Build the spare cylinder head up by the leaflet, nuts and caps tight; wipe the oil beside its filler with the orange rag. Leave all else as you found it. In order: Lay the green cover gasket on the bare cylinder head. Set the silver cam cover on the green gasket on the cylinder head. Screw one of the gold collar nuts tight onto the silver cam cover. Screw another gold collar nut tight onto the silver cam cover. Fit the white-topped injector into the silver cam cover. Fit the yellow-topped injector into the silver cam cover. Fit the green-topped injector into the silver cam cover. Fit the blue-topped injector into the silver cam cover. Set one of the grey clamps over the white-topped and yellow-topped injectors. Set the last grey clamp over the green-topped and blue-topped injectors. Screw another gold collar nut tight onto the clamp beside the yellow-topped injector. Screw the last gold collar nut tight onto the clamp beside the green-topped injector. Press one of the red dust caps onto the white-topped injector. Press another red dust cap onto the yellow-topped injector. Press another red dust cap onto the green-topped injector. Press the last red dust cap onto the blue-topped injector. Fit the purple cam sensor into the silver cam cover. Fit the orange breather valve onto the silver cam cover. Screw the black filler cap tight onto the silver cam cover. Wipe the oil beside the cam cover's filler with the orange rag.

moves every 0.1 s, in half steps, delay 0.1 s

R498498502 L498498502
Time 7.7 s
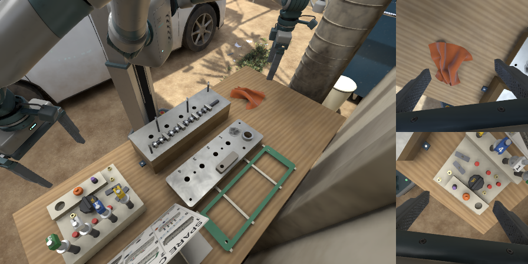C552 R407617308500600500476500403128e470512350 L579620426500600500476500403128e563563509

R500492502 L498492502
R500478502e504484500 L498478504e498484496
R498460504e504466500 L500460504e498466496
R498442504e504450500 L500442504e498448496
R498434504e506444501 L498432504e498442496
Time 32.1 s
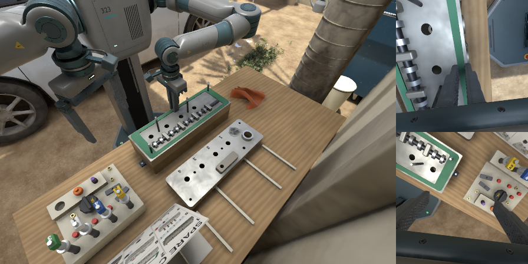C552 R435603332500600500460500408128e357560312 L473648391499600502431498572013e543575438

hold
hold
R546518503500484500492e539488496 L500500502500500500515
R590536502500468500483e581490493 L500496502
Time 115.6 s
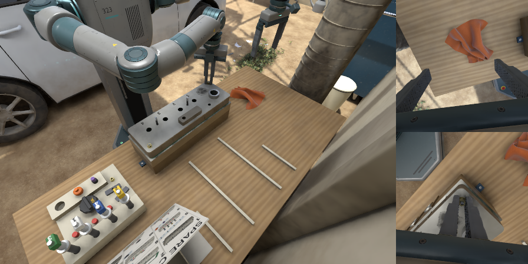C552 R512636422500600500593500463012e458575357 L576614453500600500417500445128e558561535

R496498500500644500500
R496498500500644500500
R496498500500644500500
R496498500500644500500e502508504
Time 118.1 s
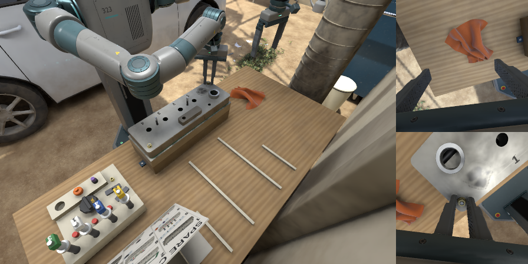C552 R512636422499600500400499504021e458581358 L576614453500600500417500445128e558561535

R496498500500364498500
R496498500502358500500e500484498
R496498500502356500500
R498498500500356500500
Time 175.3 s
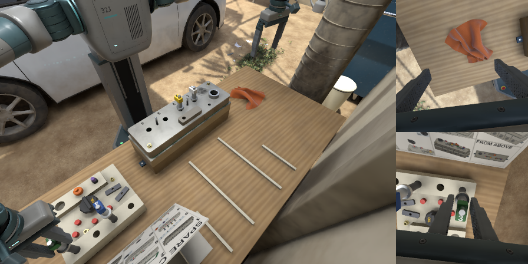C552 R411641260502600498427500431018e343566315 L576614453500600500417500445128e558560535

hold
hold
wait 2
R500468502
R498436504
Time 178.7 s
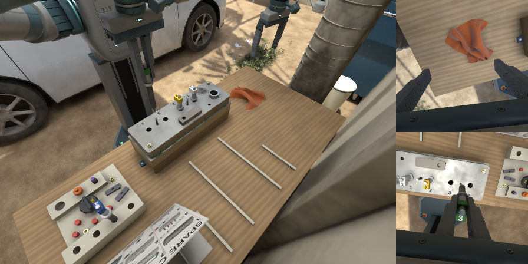C552 R464585363500600499428499431018e391527322 L576614453500600500417500445128e558560535

R517582540
R506596519
R499576506
hold
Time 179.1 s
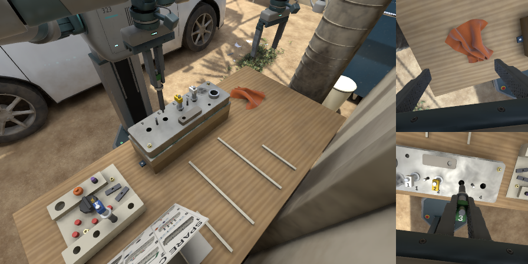C552 R467599368500600500428500431018e396533321 L576614453500600500417500445128e558560535

hold
hold
hold
hold
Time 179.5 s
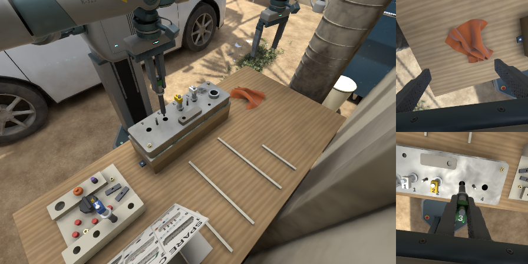C552 R467600368500600500428500431018e397534320 L576614453500600500417500445128e558560535

hold
R496498500
R494498497
hold
hold
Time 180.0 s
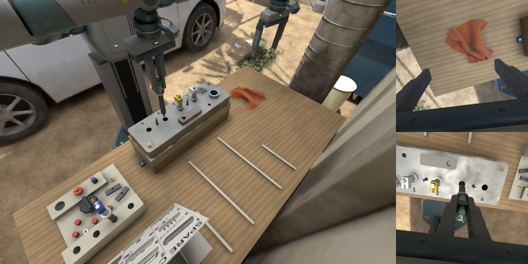C552 R467601368500600500428500431018e396534320 L576614453500600500417500445128e558560535

hold
hold
R498510500
R500524500
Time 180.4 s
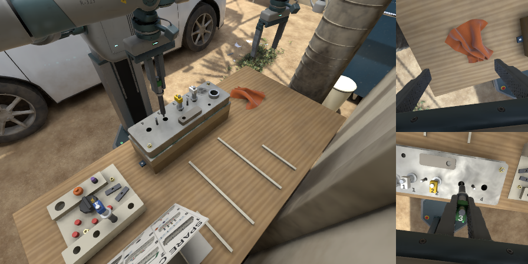C552 R467601367500600500428500431018e396535320 L576614453500600500417500445128e558560535

R500534500500500498500
R500534500
R500528500
R498526502
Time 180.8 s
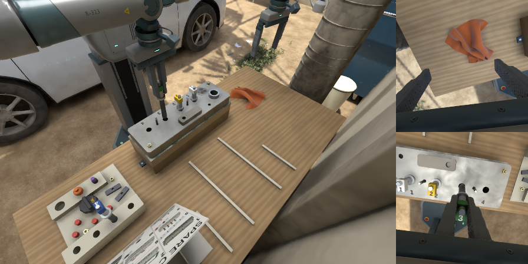C552 R467607367501600500428500431018e397538319 L576614453500600500417500445128e558560535

R498526502e504512496
R498530502
R496536502
R496542500
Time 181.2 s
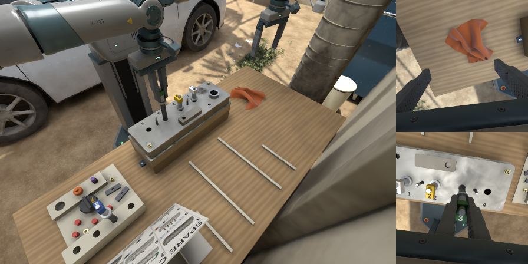C552 R467612368501600500428500431018e398540319 L576614453500600500417500445128e558560535

R496542500
R496540500
R498534502
R498530502
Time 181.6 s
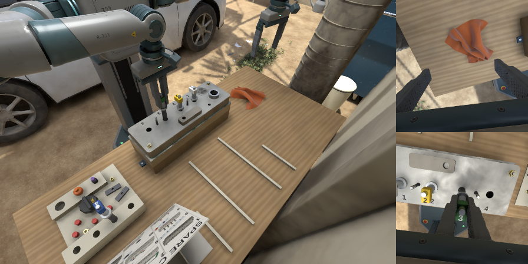C552 R467619367501600500428500431018e398545318 L576614453500600500417500445128e558560535

R498530500
R496534502
R496536500
R496534502
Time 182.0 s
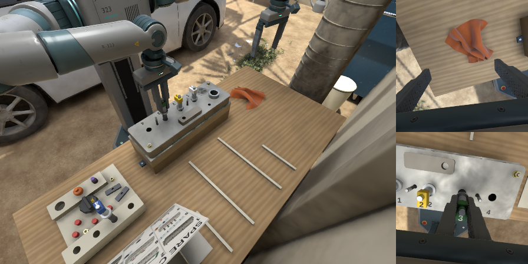C552 R467625367501600500428500431018e399548317 L576614453500600500417500445128e558560535

R496524502
hold
hold
hold
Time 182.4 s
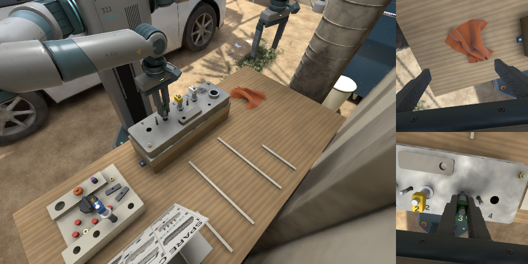C552 R467629367501600499428500431018e399551317 L576614453500600500417500445128e558560535

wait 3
R498496502
hold
hold
R496498502
R496504502
R496508502
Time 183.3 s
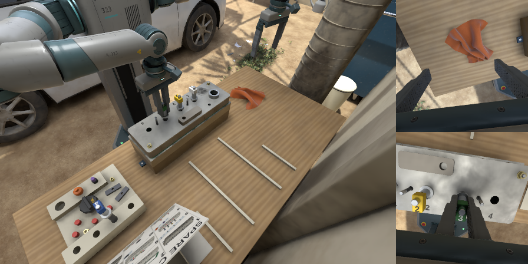C552 R467629367501600499428500431018e400551317 L576614453500600500417500445128e558560535

R496512502
R498512502
R498512502
R498510502
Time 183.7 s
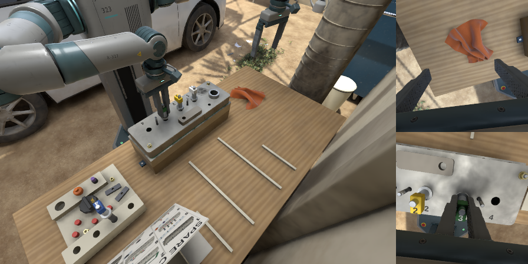C552 R467631367501600499428500431018e400552317 L576614453500600500417500445128e558560535

hold
R496496502
hold
hold
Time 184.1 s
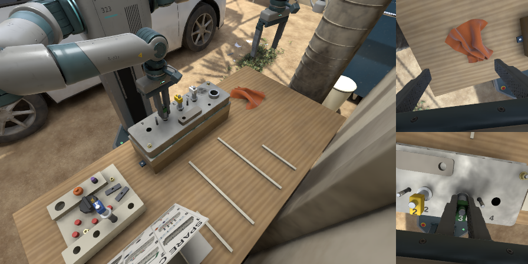C552 R467631367501600499428500431018e400552317 L576614453500600500417500445128e558560535

hold
hold
hold
R498498502500500500514
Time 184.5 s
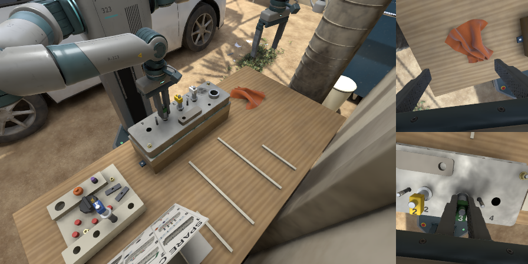C552 R467631367501600499428500431018e400552317 L576614453500600500417500445128e558560535

hold
hold
hold
R496490500
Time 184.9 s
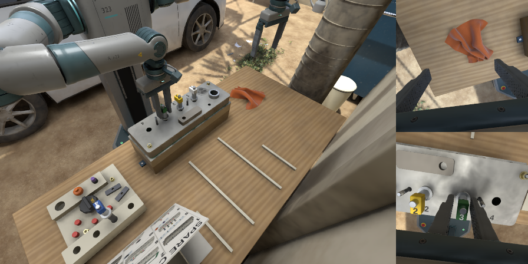C552 R467631368501600499428500431032e400552317 L576614453500600500417500445128e558560535

R496462500
R496434502
R496412502
R494404499
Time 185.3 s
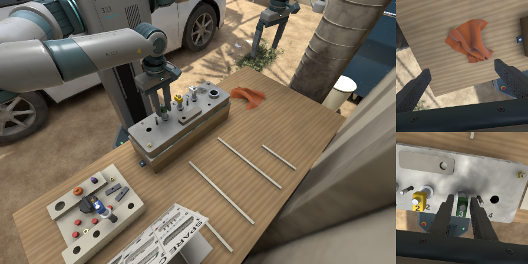C552 R467625368501600499428500431032e399548317 L576614453500600500417500445128e558560535

R491404489
R485418470
R471448434
R457478400e414506482
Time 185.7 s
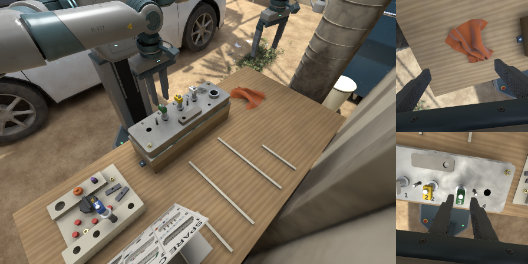C552 R466610365501600499428500431032e394541317 L576614453500600500417500445128e558560535

R444502373e396524478
R440512358502498500500e392534479
R436518356e395538484
R436518354e405538489
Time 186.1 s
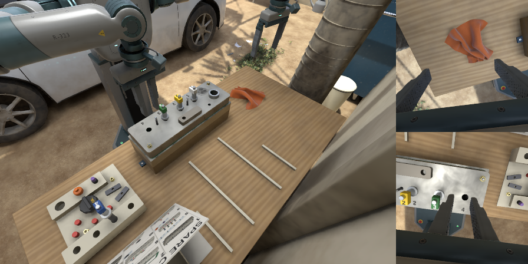C552 R458610345501600500428501430032e376546314 L576614453500600500417500445128e558560535

R438518354e416532494
R438518354e426530497
R438518354e434526500
R438518354
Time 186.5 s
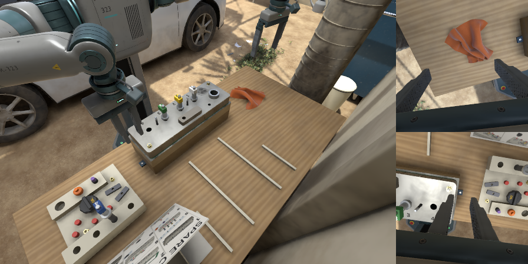C552 R449613321501600501428501430032e362551313 L576614453500600500417500445128e558560535

R438518354
R438518354
R440520356498500502500
R445528371e490520499
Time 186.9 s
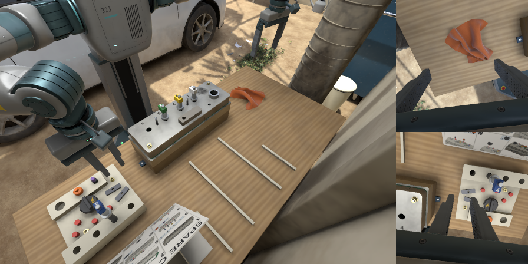C552 R439616297501600501428501430032e355555313 L576614453500600500417500445128e558560535

R459550405e498520498
R475560441
R487548472
hold
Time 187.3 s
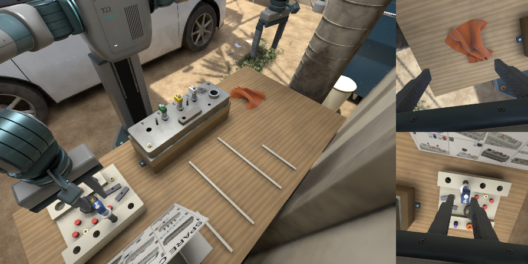C552 R433624281500600501428501430032e354558313 L576614453500600500417500445128e558560535

hold
hold
hold
hold
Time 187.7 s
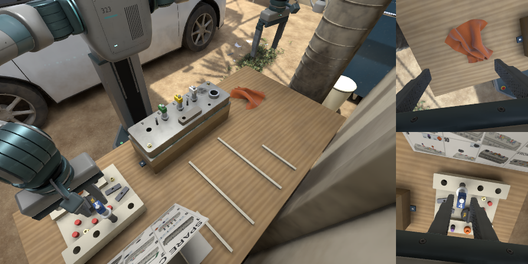C552 R433626281500600500428500430032e354559313 L576614453500600500417500445128e558560535

hold
R502498502
hold
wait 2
R498524502
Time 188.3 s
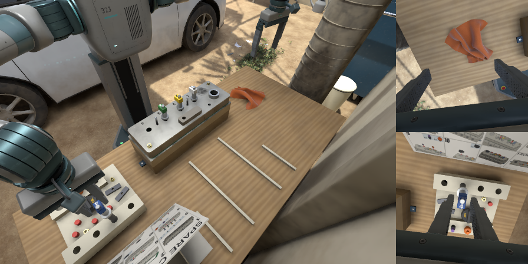C552 R433626281500600500428500430032e354559313 L576614453500600500417500445128e558560535

R496550504498502498500
R494566503
R494564503496502498500
R496554502
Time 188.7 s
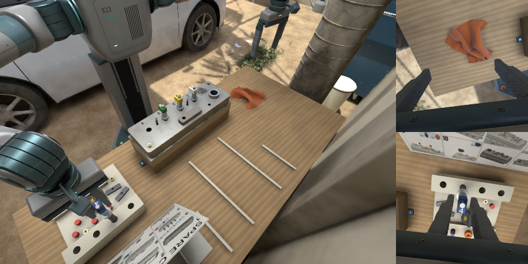C552 R433635281501600499428500431032e353562313 L576614453500600500417500445128e558560535

R498542502
R498526502
hold
hold
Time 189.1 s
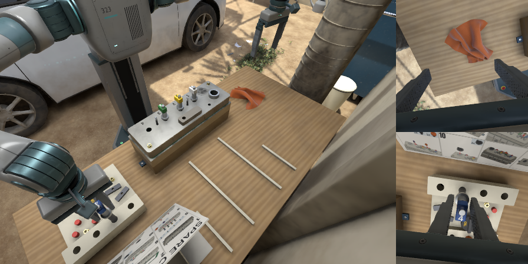C552 R433641281501600498428500431032e353565313 L576614453500600500417500445128e558560535

R500498502500500500468
hold
hold
hold
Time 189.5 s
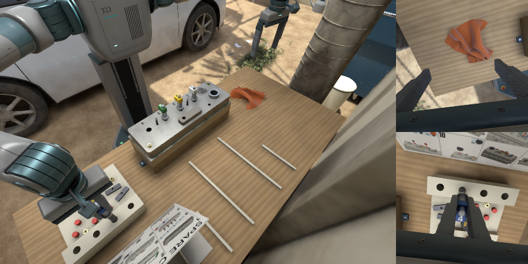C552 R433641281501600499428499431018e353565313 L576614453500600500417500445128e558560535

hold
R498498502
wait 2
R498468502
R498438502e504474500
R498410502e502462502
R498398504e504458502
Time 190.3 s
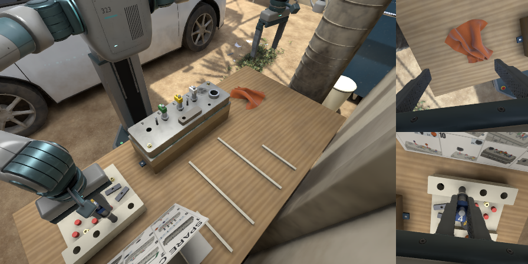C552 R433636281501600499428500431018e352562313 L576614452500600500417500445128e558560535

R498390504e508456503
R499386508e510456503
R507394529e510460503
R517408560e510464503
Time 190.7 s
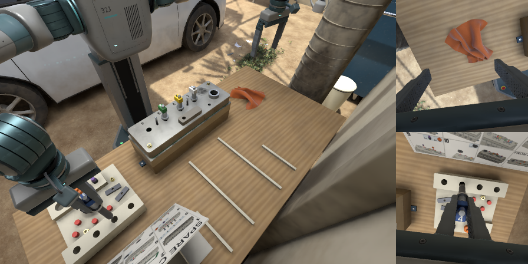C552 R432619282501600499428500431018e352555314 L576614453500600500417500445128e558560535

R529428600e510468503
R535444629e516472502
R541452646502500500500e526470501
R542456654e534472500
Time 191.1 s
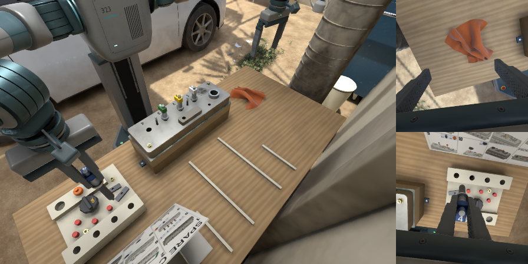C552 R437608297501600498428499431018e354550314 L576614453500600500417500445128e558560535

R544458654e544464501
R544460656
R542458656
R542458656
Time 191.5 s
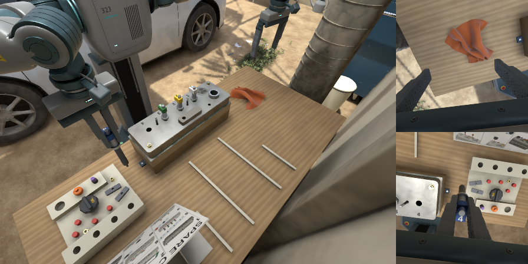C552 R444601322501600498428500431018e361544315 L576614453500600500417500445128e558560535

R544458656502500500500
R541466650e589452512
R533498619e575470509
R521530581e552496502
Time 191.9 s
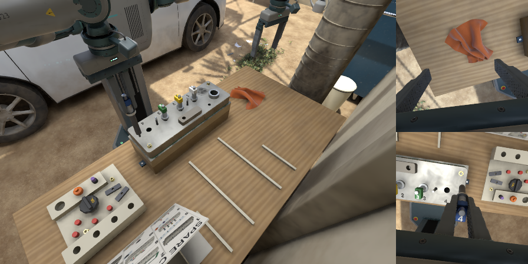C552 R451595346501600499428499431018e374536316 L576614453500600500417500445128e558560535

R509538541504500500500e530510498
R502526518
R499508506
hold
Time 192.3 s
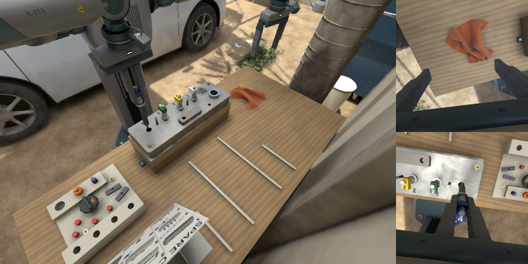C552 R453600354500600500428500431018e377538316 L576614453500600500417500445128e558560535

hold
hold
R498512500
R498526500498500500500
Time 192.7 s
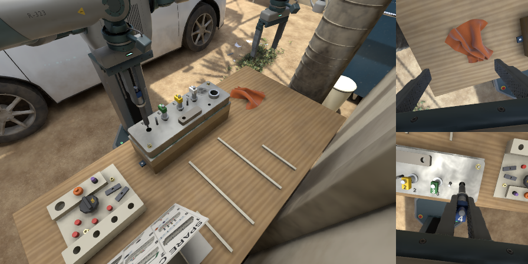C552 R453601354500600500428500431018e377538316 L576614453500600500417500445128e558560535

R498534500
R498534500
R498528502
R498526502
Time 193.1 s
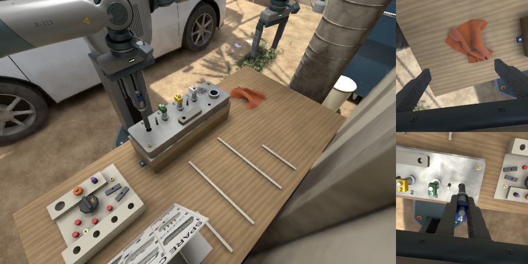C552 R454606354500600499428500431018e378541315 L576614453500600500417500445128e558560535

R498526502
R498530500
R498536500
R498542500
